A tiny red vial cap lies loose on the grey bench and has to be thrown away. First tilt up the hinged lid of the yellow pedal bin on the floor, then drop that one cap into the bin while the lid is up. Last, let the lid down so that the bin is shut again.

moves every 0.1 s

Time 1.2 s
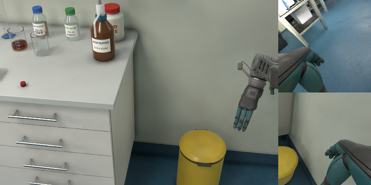C537 R643727560495599490466507594096t515488623i521606624m504606625r487607622e741703558 L598718494498600508549494587096t515512623i521394624m504394625r487393622e610633429

hold
Lm500502500
Li498500500m500519499r500511501
Li496500500m500544485r500542494
Li495500500m502555462r502564467
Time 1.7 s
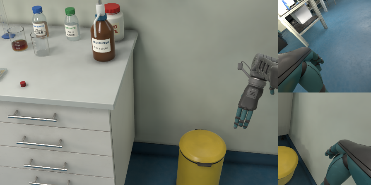C537 R643727560495599490466507594096t515488623i521606624m504606625r487607622e741703558 L598718494498600508549494587086t515512623i518395624m504427618r487422620e610633429

Lm502541456r503551448
Li498500500m502518469r502524455
Lr501503476
Lm500501494r500500492
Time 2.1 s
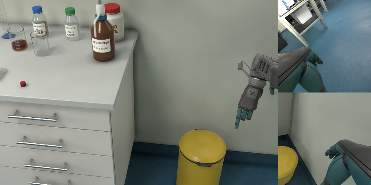C537 R643727560495599490466507594096t515488623i521606624m504606625r487607622e741703558 L598718494498600508549494587072t515512623i516395624m506456579r490460568e610633429

Lm500500495
Rm500498500 Lr500500498
Ri498500500m500481499r500489501
Ri496500500m500456485r500458494
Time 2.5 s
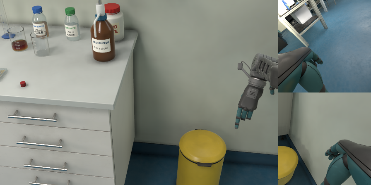C537 R643727560495599490466507594096t515488623i520606624m504594625r487600622e741703558 L598718494498600508549494587072t515512623i515394624m506456574r490460566e610633429

Ri495500500m502445462r502437467
Rm502459456r503449447
Ri498500500m502482469r502477457
Rr501496479
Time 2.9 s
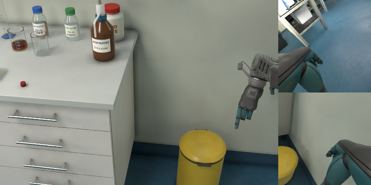C537 R643727560495599490466507594071t515488623i516604624m506544580r490540572e741703558 L598718494498600508549494587072t515512623i515394624m506456574r490460566e610633429

Rm500499493r500499493
Rt500501500i500499500r500500495 Lt500499500i500501500
R499503497501499501500t500512501i500489501 L495500495501501501500t500488501i500511501
R498507492503497502500t500514501i500488501r500501498 L488501488502502503500t500488501i500512501
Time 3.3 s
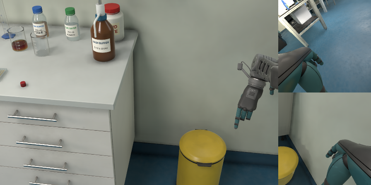C537 R643727559494599491465506593061t515495624i516598625m506543575r490540566e741703558 L596718493497600509549493587062t515505624i516402625m506456574r490460566e610633429

R495512485505495504500t500515501i500485501 L478501479504503505500t500485501i500515501
R493515480506493506500t500513500i500486500 L469500472505504507500t500487500i500514500
R492517476507491507500t500513500i500487500 L463497468506504508500t500487500i500514500
R491518474508491508500t500513500i500488500 L460495467506505508500t500487500i500512500
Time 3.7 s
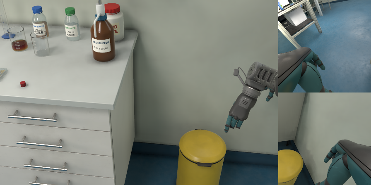C537 R640734551487599500455494589036t515511624i516581625m506543575r490540566e743702560 L583717482488598517555492583037t515489624i516419625m506456574r490460566e611630416

R490518473509491508500t500512500i500488500 L459493467506505508500t500495500i500504500
R489517472509490508500t500510500i500490500 L458491467506505509500t501484498i501515498m500500498r500499498
R489516472509490508500t500507500i500495500 L458489468506504509500t500498500i500503500m501500500r500499500
R489515472508491508500t500502500i499497500 L458487469506504508500t499498500m500500501r500500501
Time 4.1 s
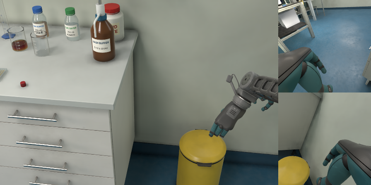C537 R635741540475596510445477580019t515523624i516571625m506543575r490540566e741703560 L565713469478594526561492579021t515479624i516429625m506456573r490459565e615626400

R489515472508491507500t500499500i499500500 L458485470506505508500t499503501i499495501m500500501
R488514471508490507500t500506499i500492499m500500499r500500499 L458483470506505508500
R488514471508490508500t500501500i500498500m501500500r501500500 L459482470505504508500
R488513471508490508500t501508498i501492498m500500499r500500499e477506504 L459480470505504508500
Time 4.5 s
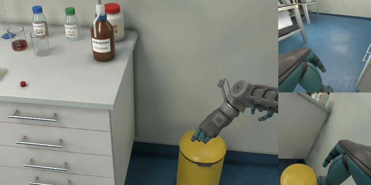C537 R629746528463591517438462568014t515525624i515567625m506543574r490540566e736705559 L547706457471589535567493574025t515481625i515426625m506456574r490460566e620624389

R488513470509490508500t500499500i500503500m500500501r500500501e471507506 L460479471506504508500
R487512471509491508500e474506500 L460477472506504508500
R487512469508491507500 L461475472505504507500
R488511468508490507500 L463474471505504507500e508495489
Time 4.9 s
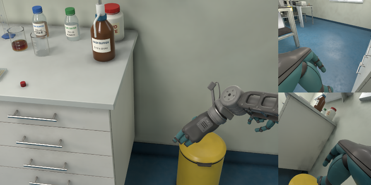C537 R623751516451584523434447554016t515525624i516569625m506543575r490540566e726707558 L530696446464583544572495569025t515481625i515425625m506456574r490460566e625623382

R488511468508490507500 L464473471505504507500e507495491
R488511469508490507500 L464471472505504508500e507495492
R488511469508491507500 L465471473505504507500e505495495
R489510469508491507500 L467470473505504507500
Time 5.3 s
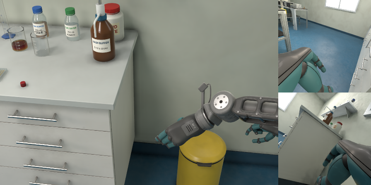C537 R618755503439575526434435538016t515525624i516569625m506543575r490540566e717709552 L515684435459575552577497564025t515481625i515425625m506456574r490460566e627621379

R490509471507491507500 L471471475505504506500
R491508475506492506500 L476475479504503506500
R493506481505494504500 L481480484503502505500
R495505486504496503500 L486485488502501503500
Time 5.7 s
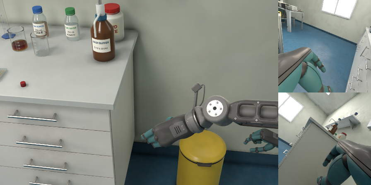C537 R614758494431568525437427525016t515525624i516569625m506543575r490540566e710709546 L505674427456569557579500561025t515481625i515425625m506456574r490460566e628620379

R497503491502497502500 L491490493502501502500
R499501496 L496495497
hold
hold
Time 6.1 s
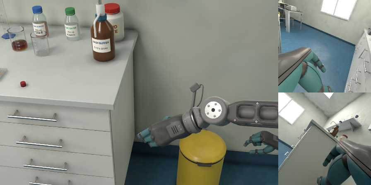C537 R613759492430567525437426523016t515525624i516569625m506543575r490540566e708709544 L504672426456568559580500560025t515481625i515425625m506456574r490460566e627619379

hold
B503500499
B510500496
B520500493
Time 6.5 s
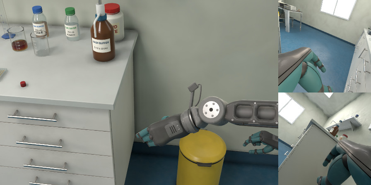C537 R612759493430567525437426523016t515525624i516569625m506543575r490540566e707709544 L502672427456568559580500560025t515481625i515425625m506456574r490460566e625619380

B530501489
B540501485
B549502482
B556503479
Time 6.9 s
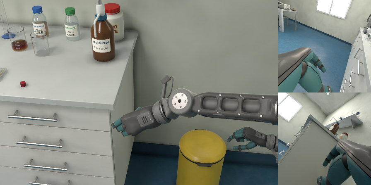C537 R595759500431567528438426526016t515525624i516569625m506543575r490540566e694709547 L482672439459568561583500556025t515481625i515425625m506456574r490460566e606619385

B562504477
B566505475
B569506474
B571508473
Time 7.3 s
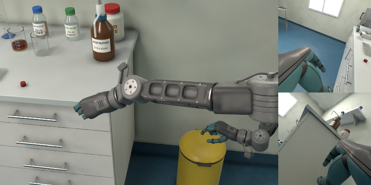C537 R568759511434567533440426530016t515525624i516569625m506543575r490540566e672709551 L451672459463568564587500550025t515481625i515425625m506456574r490460566e572619396

B571510473
B569511474
R500500499 B566511475
B562511476
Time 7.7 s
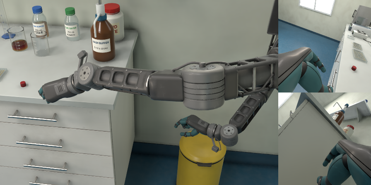C537 R540759522436567538443426535016t515525624i516569625m506543575r490540566e647709555 L420672479468568566590500543025t515481625i515425625m506456574r490460566e536619408

B556511478
B548511482
B540510485
B531508488
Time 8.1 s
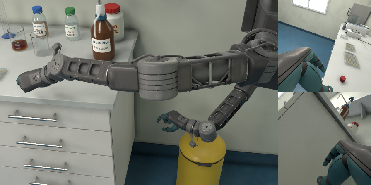C537 R522759530438567541445426538016t515525624i516569625m506543575r490540566e629709557 L399672493472568568592500539025t515481625i515425625m506456574r490460566e510619417

B521506491
B511503495
hold
hold
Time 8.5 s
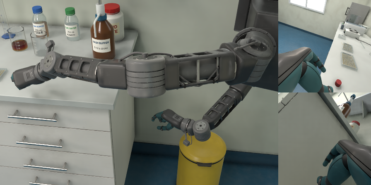C537 R518759532439567542445426538016t515525624i516569625m506543575r490540566e624709558 L395672497473568568593500537025t515481625i515425625m506456574r490460566e502619420

hold
hold
hold
hold
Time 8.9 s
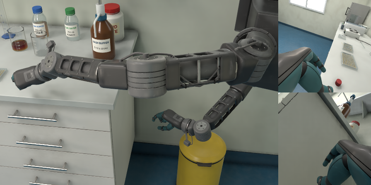C537 R518759532439567542445426538016t515525624i516569625m506543575r490540566e624709558 L395672497473568568593500538025t515481625i515425625m506456574r490460566e503619419

hold
L496503505t500498500i500501500
L491505511t500493499i500505499m500500499r500500499
L487508517t500498500i500501500m500500501r500499500
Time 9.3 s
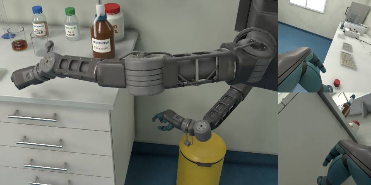C537 R519759532439567542445426538016t515525624i516569625m506543575r490540566e624709558 L393673500473568568593500537020t515477624i515428625m506456574r490460566e501620422

L485511519t500494499i500505499m500500499r500500499
L484515519t500502500i500499500m500500501r500500501
L485517518
L487517515
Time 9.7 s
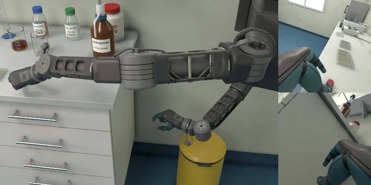C537 R519759532439567542445426538016t515525624i516569625m506543575r490540566e624709558 L387680507473568568593500537021t515478624i515428625m506456574r490460566e498624434

L490516512
L493515508
L496513505
L498509502
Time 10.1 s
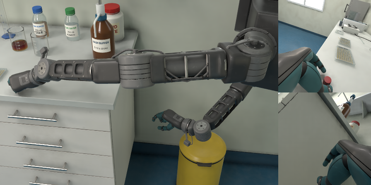C537 R519759532439567542445426538016t515525624i516569625m506543575r490540566e624709558 L385685511473568568593500537021t515478624i515427625m506456575r490460567e496629442

L499506501
hold
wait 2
Lt500496500i499503500
hold
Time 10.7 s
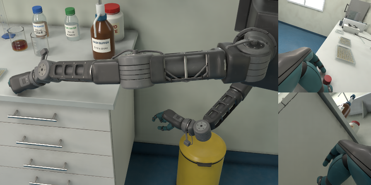C537 R519759532439567542445426538016t515525624i516569625m506543575r490540566e624709558 L384686511473568568593500537019t515477624i515428625m506456575r490460567e496630443

Lt500496500
Lt500496500i500504500
hold
Lt500497500i500504500
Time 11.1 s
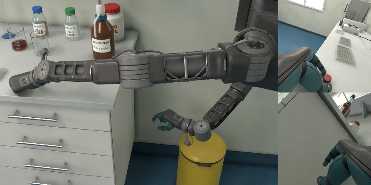C537 R519759532439567542445426538016t515525624i516569625m506543575r490540566e624709558 L384686511473568568593500537013t515472624i515432625m506456575r490460567e496630443

Lt500497500i500504500
Lt500497500i500504500
Lt500497500i500504500
Lt500497500i501504500
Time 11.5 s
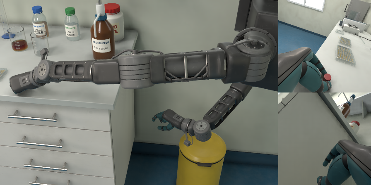C537 R519759532439567542445426538016t515525624i516569625m506543575r490540566e624709558 L384686511472568568593500537008t515469624i515436625m506456575r490460567e496630443

Lt500497500i501504500
Lt500499500i500501500r500500499
Lt500495498i500505498m500500498r500500498
Lt501493498i501507498m500500497r500500497
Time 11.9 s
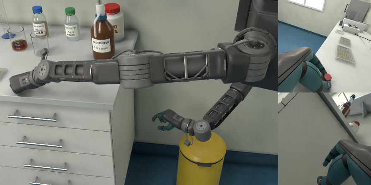C537 R519759532439567542445426538016t515525624i516569625m506543575r490540566e624709558 L384686511472568568593500537006t515468624i515438625m506456574r490460565e496630443

Lt500491498i501508498m500500497r500500497
Lm500500497r500500497
Li501508498m500500497r500500497
Lt501492498m500500497r500500497
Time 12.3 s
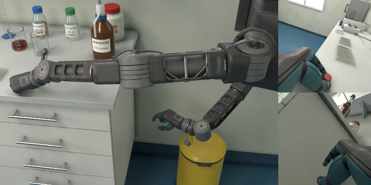C537 R519759532439567542445426538016t515525624i516569625m506543575r490540566e624709558 L384686511472568568593500537005t515467624i515438625m506456570r490460561e496630443

Lm500500497r500500497
L500496500t501491497i501509497m500500497r500499497
L501488500m500500497r500499497
L504477499500499500500m500500497
